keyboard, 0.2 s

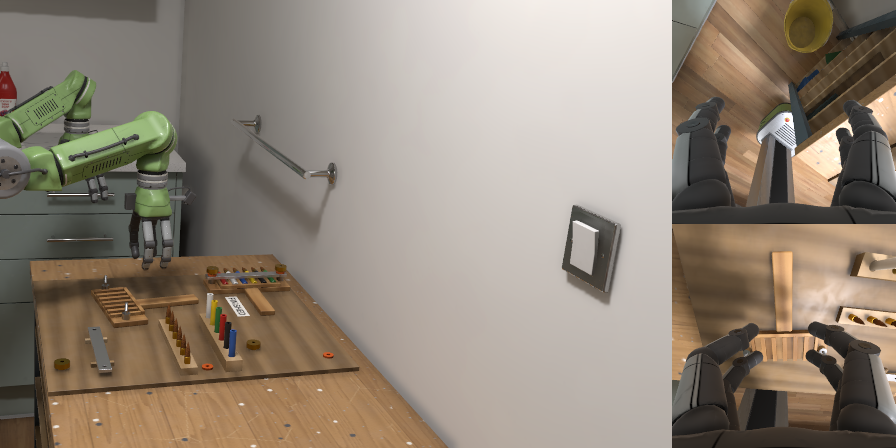R -325 584 1683, 0 100 0, 48 0 -88, 54, tips 18 -35 147, 18 35 147, -18 34 146, -18 -34 146. L -596 576 2107, 0 100 0, 90 0 -44, 126, tips 18 74 147, 18 -74 147, -18 -74 147, -18 74 147. Base. Camera 701, 3 27 96, 100 -9 0

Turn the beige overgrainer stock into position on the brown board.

R> d1 f31 w1 k1 x1
